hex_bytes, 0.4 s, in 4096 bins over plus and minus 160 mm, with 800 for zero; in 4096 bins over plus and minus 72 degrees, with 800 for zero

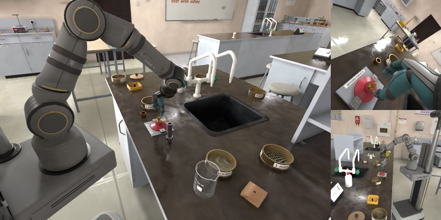R -21 408 667, 0 100 0, -46 0 89, 42, tips 13 12 104, 20 66 105, 5 67 105. Camera 503, 1 52 85, 100 -2 0

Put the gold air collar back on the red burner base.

81F87E8098007FF7BF75D80080080080180C800800800800
